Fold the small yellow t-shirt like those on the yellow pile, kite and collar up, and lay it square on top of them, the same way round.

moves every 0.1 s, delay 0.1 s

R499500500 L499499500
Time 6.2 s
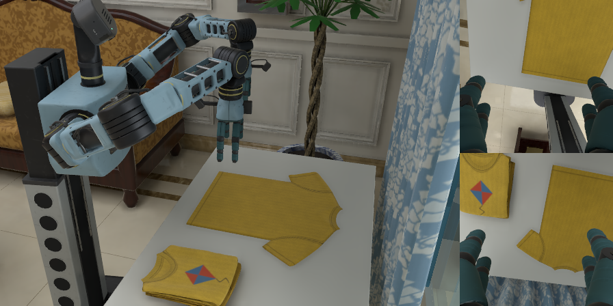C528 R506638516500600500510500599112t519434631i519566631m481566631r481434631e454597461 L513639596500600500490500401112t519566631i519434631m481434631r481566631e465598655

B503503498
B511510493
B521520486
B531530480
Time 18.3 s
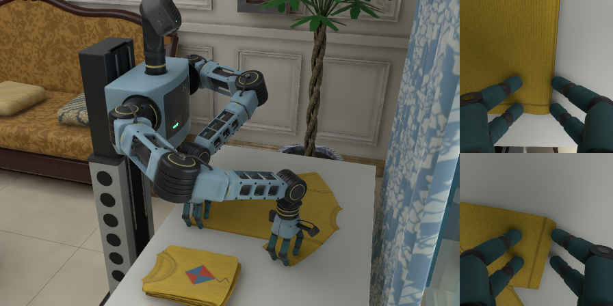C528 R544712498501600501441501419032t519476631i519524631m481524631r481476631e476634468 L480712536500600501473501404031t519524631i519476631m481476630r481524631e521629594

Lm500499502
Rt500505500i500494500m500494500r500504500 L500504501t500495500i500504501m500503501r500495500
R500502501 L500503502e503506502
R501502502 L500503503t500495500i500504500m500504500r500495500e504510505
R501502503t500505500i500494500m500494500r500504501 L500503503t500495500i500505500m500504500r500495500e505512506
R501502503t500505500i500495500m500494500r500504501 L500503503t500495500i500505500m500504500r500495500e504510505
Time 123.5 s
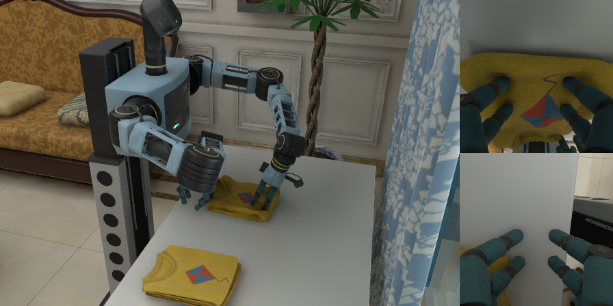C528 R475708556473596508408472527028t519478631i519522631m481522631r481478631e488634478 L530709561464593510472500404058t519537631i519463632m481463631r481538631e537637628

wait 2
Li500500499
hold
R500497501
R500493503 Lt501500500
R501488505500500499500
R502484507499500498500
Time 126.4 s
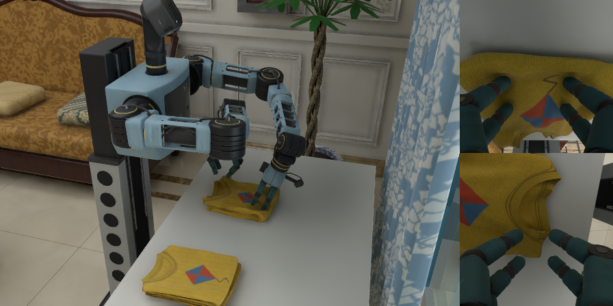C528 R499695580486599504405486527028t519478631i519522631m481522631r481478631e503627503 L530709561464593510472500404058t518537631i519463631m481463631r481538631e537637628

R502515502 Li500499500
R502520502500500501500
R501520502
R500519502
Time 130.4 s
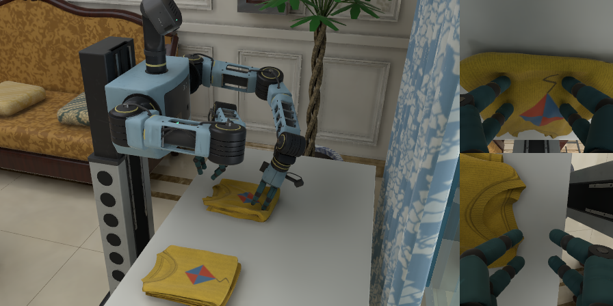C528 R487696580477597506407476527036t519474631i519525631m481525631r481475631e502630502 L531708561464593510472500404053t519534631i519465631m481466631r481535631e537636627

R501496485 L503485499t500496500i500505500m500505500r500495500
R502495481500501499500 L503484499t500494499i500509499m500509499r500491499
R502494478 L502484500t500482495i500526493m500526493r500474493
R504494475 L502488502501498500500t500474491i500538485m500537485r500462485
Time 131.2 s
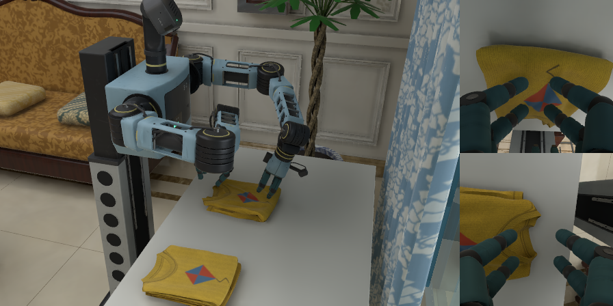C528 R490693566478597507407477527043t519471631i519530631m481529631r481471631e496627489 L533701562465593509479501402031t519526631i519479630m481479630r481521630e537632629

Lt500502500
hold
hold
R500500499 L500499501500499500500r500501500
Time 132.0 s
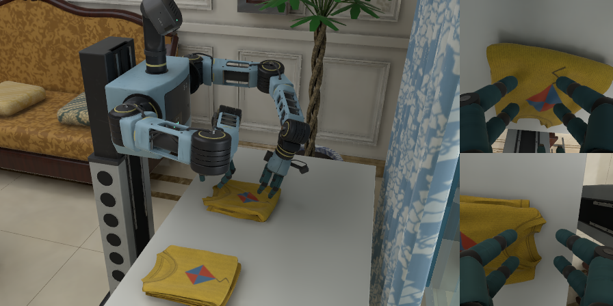C528 R492692562478597506407477527043t519471631i519530631m481529631r481471631e493627485 L534700564466594508487504401042t519530631i519471631m481471631r481529631e538631632

R510498485 L505496510504486497500
R513498483 L505495511504484497500
R515498481 L506495512504482496500
R516499481499501499500 L507495512504480496500
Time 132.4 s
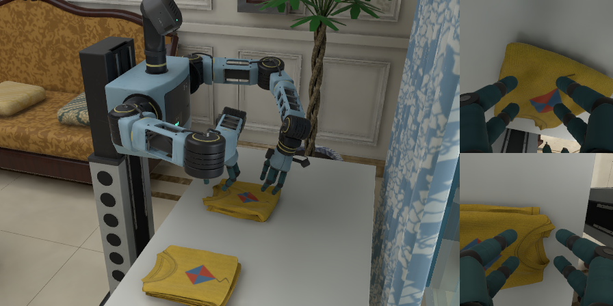C528 R497692557479598507407478528043t519471631i519530631m481529631r481471631e490626480 L536698567468594506506508401042t519530631i519471631m481471631r481529631e538629636

R517500481 L507496512505480496500
R517500482 L506497511505480497500
R518501483499501499500 L506497511505480497500
R518502484 L505498510505480497500
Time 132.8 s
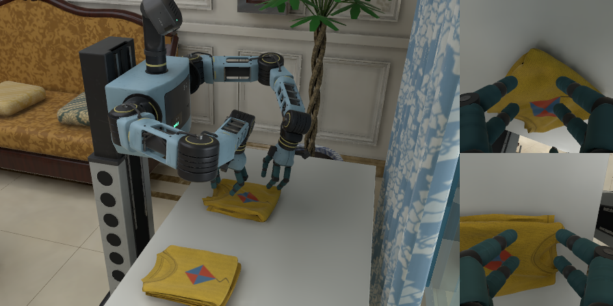C528 R502692551479598506407479529043t519471631i519530631m481529631r481471631e487626477 L539697570470595504527513404042t519530631i519471631m481471631r481529631e538627640

R518503485 L505498509505480496500
R519503486499501499500 L505499508505481496500
R519504486 L505500508505481496500
R520504487 L505501507505480496500
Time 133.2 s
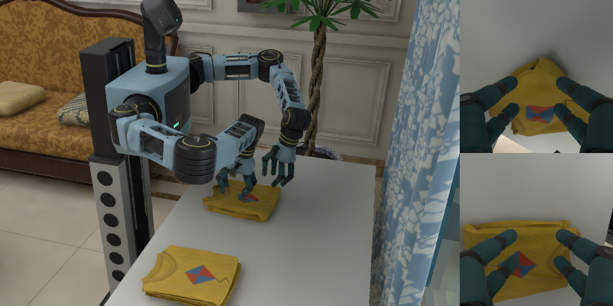C528 R510693545480598506407479531043t519471631i519530631m481529631r481471631e485627475 L541697574474597503551517416042t519530631i519471631m481471631r481529631e538625644

R520505488499500498500 L504501507505480496500
R521506489499501498500 L503501506505480496500
R522507490 L503502505505480496500
R522508491 L503503504505480496500
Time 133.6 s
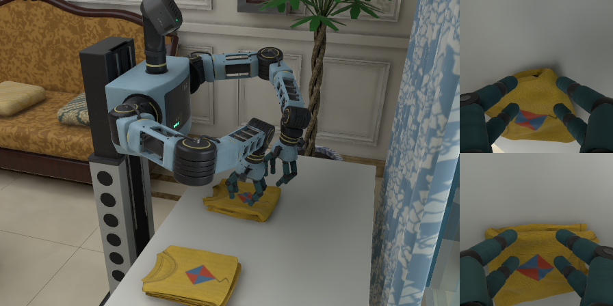C528 R517695541481598505407481531043t519471631i519530631m481529631r481471631e486628476 L543698576478597503571518432042t519530631i519471631m481471631r481529631e537624646

R523508492 L503504503505480497500e500496497
R522509493499501499500 L503504503504481497500e500495497
R522509494 L502504502504482497500
R519508495499501498500 L502504502504484497500
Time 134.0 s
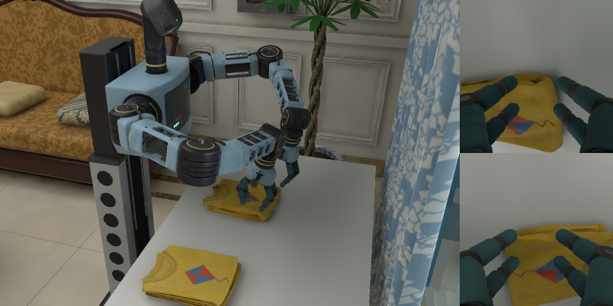C528 R525698539482598505407481532043t519471631i519530631m481529631r481471631e488629478 L544699577481598504585519451042t519530631i519471631m481471631r481529631e537622646

R517507496 L501504501504486497500
R513506497 L501503501503489497500
R510505498 L500502500502491498500
R506503499 L500501500
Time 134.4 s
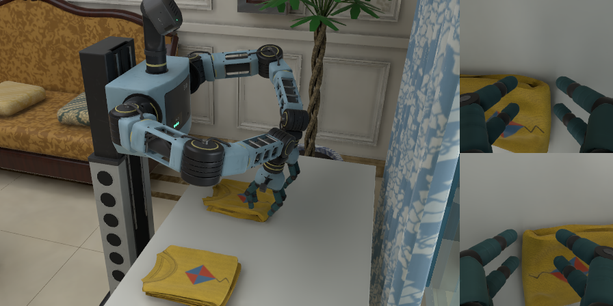C528 R531701537483598505407482533043t519471631i519530631m481529631r481471631e489630480 L545701577483598505592518465042t519530631i519471631m481471631r481529631e537622645

R503501500
hold
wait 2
R499501500 L499502500
R499504500 L499504500
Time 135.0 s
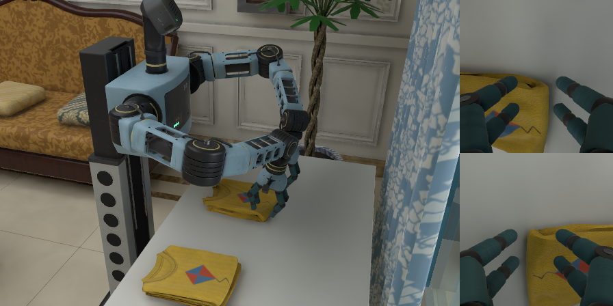C528 R532701537483598505407483533043t519471631i519530631m481529631r481471631e490631480 L545701577483598505593518467042t519530631i519471631m481471631r481529631e537622645

R499507500 L499507500
R499510500 L499509500
R498511500 L499511500
R498512500 L498512500
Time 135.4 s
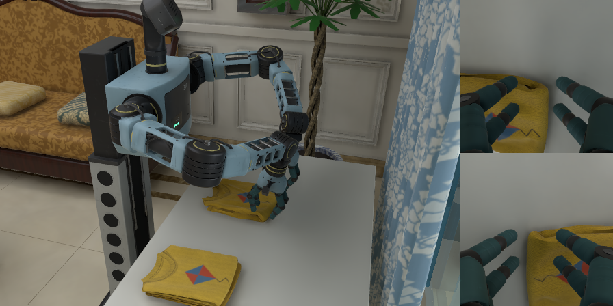C528 R532704537483598505407482533043t519471631i519530631m481529631r481471631e490632480 L545704577483598505593518466042t519530631i519471631m481471631r481529631e538623644

R498512500 L498512500
R498512500 L499512499500499499500
R499511500 L499512499
R499511500 L499512500
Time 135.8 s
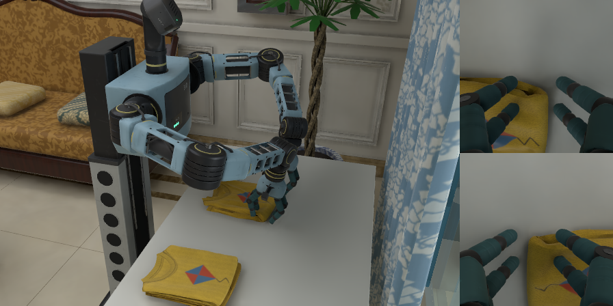C528 R531708537483598505407482533043t519471631i519530631m481529631r481471631e490634481 L545708576483598505593517467042t519530631i519471631m481471631r481529631e538625643

R499510500 L499510500500500500500
R498508501 L499507500
hold
hold
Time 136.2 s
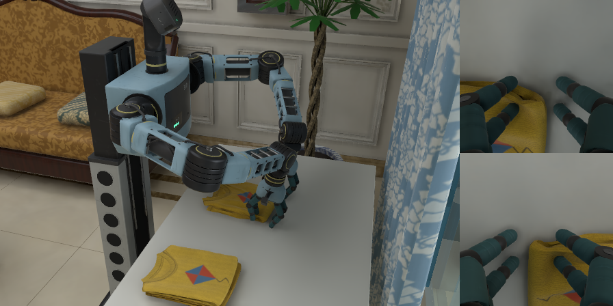C528 R531711537483598505407482533043t519471631i519530631m481529631r481471631e490635481 L545711576483598505593517467042t519530631i519471631m481471631r481529631e538627642

hold
Rt500505500i500495500m500495500r500505500 L498501501t500495500i500505500m500505500r500495500
R497501501 L497501501
R496501501t500506500m500495500 L496501501t500495500i500505500r500495500
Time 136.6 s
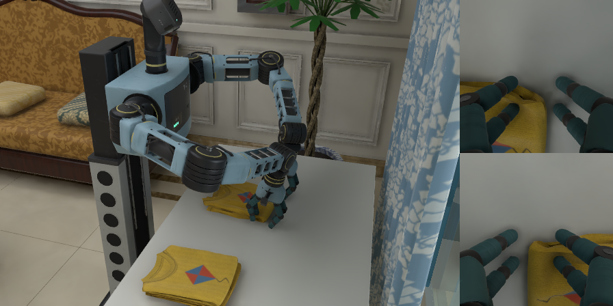C528 R531711537483598505407483533037t519474631i519527631m481527631r481473631e490635481 L544711576484599505593517467037t519527631i519474631m481473631r481527631e538627642

R495500501t500506500i500496500m500495500r500505500 L496501502t500495500i500505500m500505500r500495500
R496500501t500506500i500496500m500495500r500505500 L496500502t500495500i500505500m500505500r500495500
R496500501t500506500i500496500m500495500r500505500 L496500502t500495500i500505500m500505500r500495500
R496500502t500506500i500496500m500495500r500505500 L496500502t500495500i500505500m500505500r500495500
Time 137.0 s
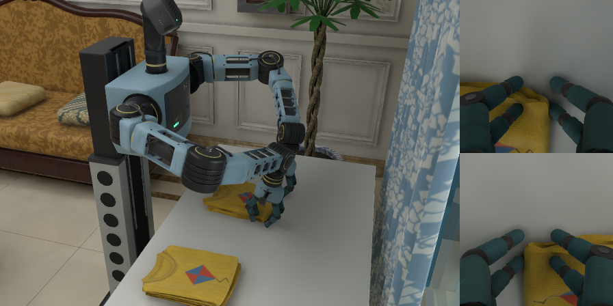C528 R530711538483598505407483533026t519481631i519523631m481522631r481478631e490635480 L543711577483598505593517467026t519521631i519479631m481477631r481521631e538627643

R496500502t500506500i500496500m500495500r500505500 L496500501t500495500i500505500m500505500r500495500
R496500501t500506500i500496500m500495500r500505500 L496500501t500495500i500505500m500505500r500495500
R496500501t500506500i500496500m500495500r500505500 L496500501t500495500i500505500m500505500r500495500
R496500501t500506500i500496501m500495500r500505500 L496500502t500495500i500505500m500505500r500495500
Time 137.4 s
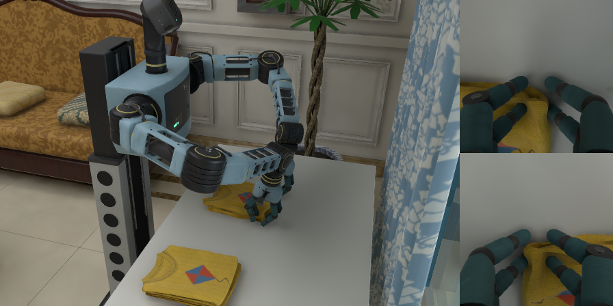C528 R529711538483598505407483533014t519488631i519518631m481518631r481483631e489635480 L542711577483598505593517467014t519515631i519484631m481482631r481517631e538627643

R496500501t500506500i500496501m500495500r500505500e501498501 L496500502t500495500i500505500m500505500r500495500
R496500501t500506500i500496500m500494500r500506500e501498501 L496500502t500495500i500505500m500505500r500494500
R496501501t500506500i500494500m500494500r500506500e501499501 Lt500495500i500505500m500505500r500494500
R497501501t500506500i500494500m500494500r500507500e501500501 L497501501t500495500i500505500m500506500r500493499
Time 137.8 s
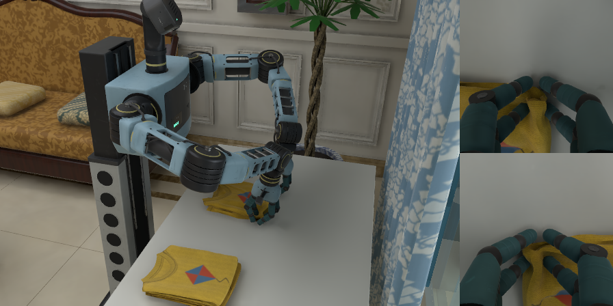C528 R528711538483598505407483533003t519495631i519514631m481515632r481486632e489635480 L541711577483598505593517467003t519509631i519490631m481485631r481514632e538626644

Rt500505500i500495500m500493499r500508499 Lt500495500i500505500m500506500r500492499
Ri500494500m500495499r500509499 Lt500495500i500505500m500507499r500492499
Ri500493499m500498499r500509498 Lt500495500i500505500m500502499r500494499
Rt500502499r500504498 Lt500494500i500506500r500497499
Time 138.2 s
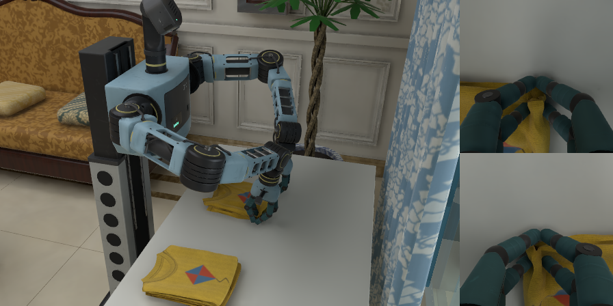C528 R527711539483598505407483533000t519498632i519511632m481514632r481489633e489634480 L541711577483598505593517467000t519505632i519492632m481487632r481511633e538626644

Ri500492499 Lt500496499i500506499m500504499r500495498
Ri500491499 Lt500490495i500515493m500516494r500483493
Lt500480487i500530480m500532483r500468481
Rt500507497i500491496m500493498r500508497 Lt500471479i500542465m500543469r500457467
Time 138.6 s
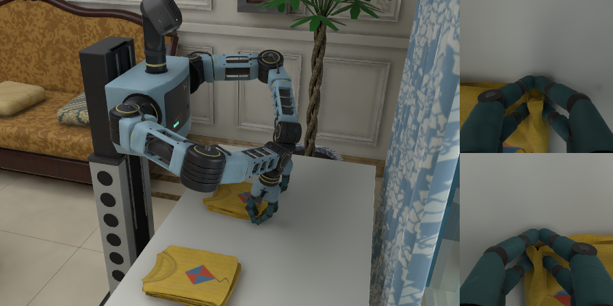C528 R527711539483598505407483533000t519496633i519509633m481514632r481489632e489634480 L541711577483598505593517467000t519504632i519493633m481487632r481509632e538626644

Rt500516491i500477486m500478490r500522489 Lt500470477i500543461m500544465r500457463
Rt500526483i500464473m500465478r500536477 Lt500471479r500457464
Rt500531476i500456461m500457467r500541466
Lm500543466
Ri500457462
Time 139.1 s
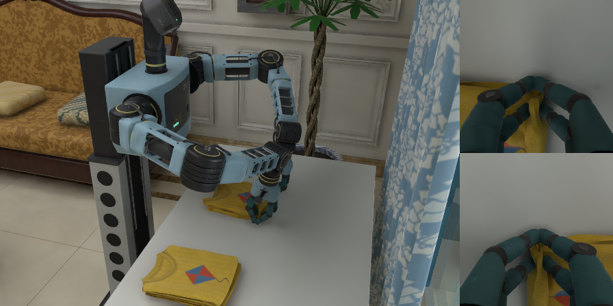C528 R527711539483598505407482533000t519499631i519508633m481512631r481493631e489634480 L541711577483598505593517467000t519502631i519494632m481489631r481507632e538626644

Rt500529478
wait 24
R499499500501500501500 L500498501501500501500
R499496500 L499496501502500502500
R499493500502500503500 L499493500502500503500
R499489500502500505500 L499490500502500504500
R499486500502500506500 L498486500502500506500
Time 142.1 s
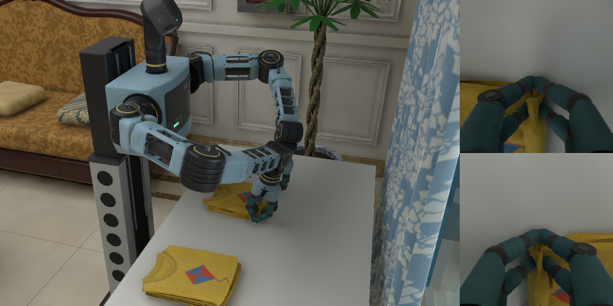C528 R527710538481598507408480532000t519499631i519508633m481512631r481493631e489634480 L541710577481598506592520467000t519502631i519494632m481489631r481507632e538626643

R498484501502500508500 L498483501503500507500
R498481501503499509500 L497480501503499509500
R497478501504499510500 L496478501504499510500
R497476501504499511500 L496476501504499511500
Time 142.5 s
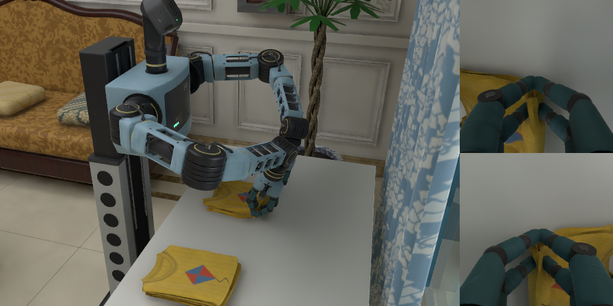C528 R527703539470595510410469531000t519499631i519508633m481512631r481493631e490633480 L540703578471595510590531469000t519502631i519494632m481489632r481507631e538625642

R496475501504499512500 L495476501504500512500
R495475501504499512500 L494475501504500512500m500544465
R494475500504499512500 L493475501504500512500
R494475500504500512500 L493475501504499512500
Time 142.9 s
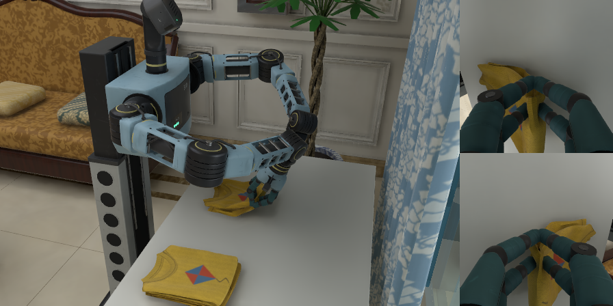C528 R525695539458590514415455528000t519499631i519508633m481512631r481493630e491632482 L538695578458590514585544471000t519502631i519494632m481488632r481507631e538624641

R493475500504500512500 L492475500504499512500
R493475500504499512500 L492475500504499512500
R492475500504499512500 L491475500504500512500
R491475500504499512500 L490475500504500512500
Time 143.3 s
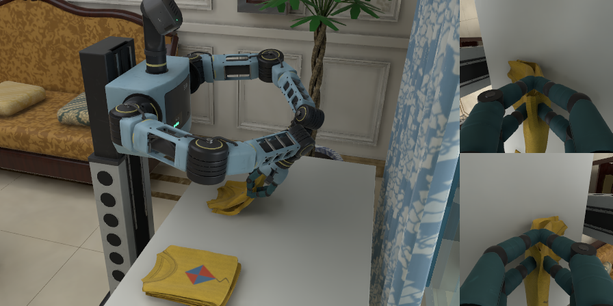C528 R523687539447583517421444526000t519499631i519508633m481512631r481494630e492631483 L535687578447583516579555474000t519502631i519494632m481488632r481506631e538624639

R491475500504499512500 L490475500504499512500
R490475499503499512500 L489475499504499512500
R490475498503499511500e503490503 L489475499504499511500e499501493
R489475498e500483500 L488475499e499493495
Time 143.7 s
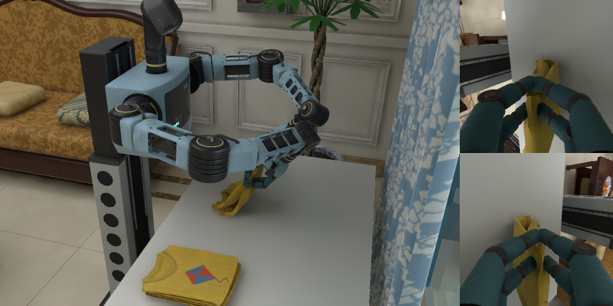C528 R520678539436574520429433523000t519499631i519508633m481512631r481494630e493630483 L532678578436574519571567477000t519502631i519494632m481488632r481506631e538623637

R489475498e497481497 L487475498
R487474497 L486474498
R486474497500499501500 L485475497500499501500
R486474496 L486474496
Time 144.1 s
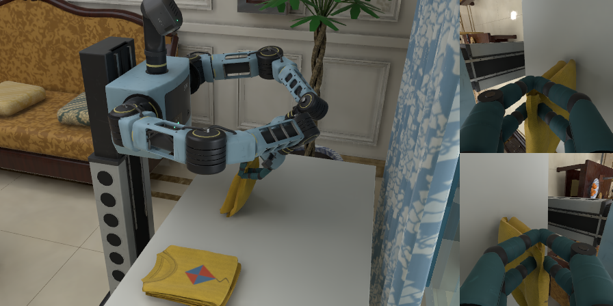C528 R515668537433571520432430521000t519499631i519508633m481512631r481494630e490623481 L527669577433571520568570479000t519502631i519494632m481488632r481506631e537619637

R487474495 L485474495
R486474494 L485474495
R485474494500499500500 L484474495
R484475493e491487493 L484475494500499500500
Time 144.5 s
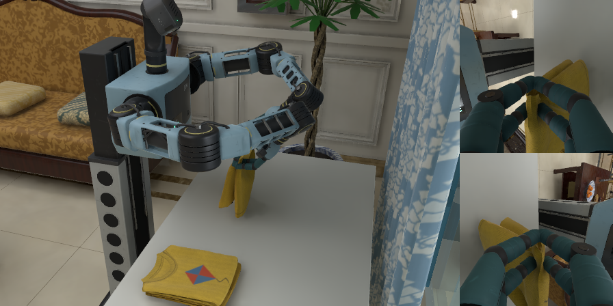C528 R511660535433571520432430521000t519499631i519508633m481512631r481494630e487620478 L523660575433571520568570479000t519502631i519494632m481488632r481506631e537615637

R484476493500499501500e490483494 L483476494
R485478493500499501500e489483494 L484478493
R487480493 L485480494500499501500
R489483494 L488483494
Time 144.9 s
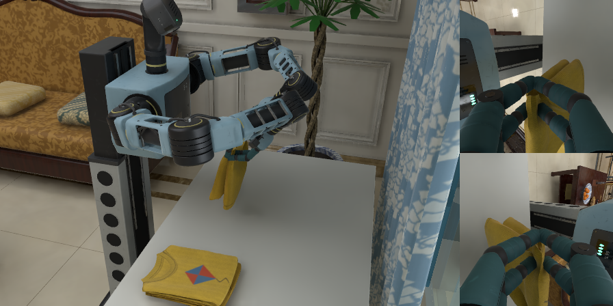C528 R507653533432571519432430520000t519499631i519508633m481512631r481494630e484615476 L518653573433571519568570480000t519502631i519494632m481488632r481506631e536612636

R490485495 L490485495
R492489496 L491489496
R493491497 L493491497
hold
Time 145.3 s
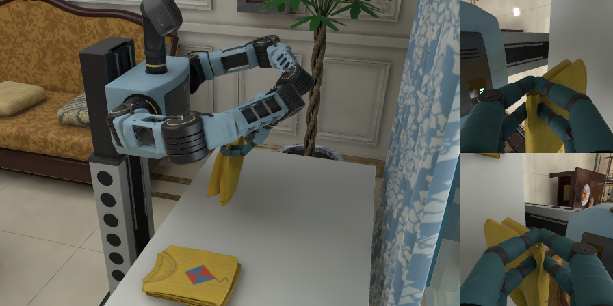C528 R504648531432571519432430520000t519499631i519508633m481512631r481494630e481613474 L515648571432571519568571480000t519502631i519494632m481488632r481506631e535610635

L498497500
hold
hold
hold
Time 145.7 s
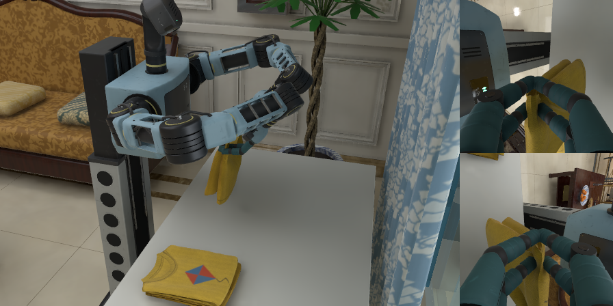C528 R503647531432571519432429520000t519499631i519508633m481512631r481494630e480612473 L514647570432571519568571480000t519502631i519494632m481488632r481506631e535610635

hold
hold
hold
hold
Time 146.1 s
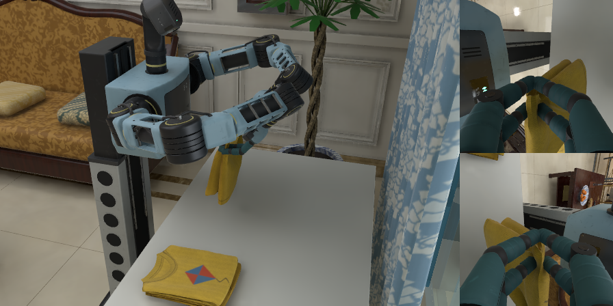C528 R503647531432571519432429520000t519499631i519508633m481512631r481494630e480612473 L514647570432571519568571480000t519502631i519494632m481488632r481506631e535610635

hold
hold
hold
hold
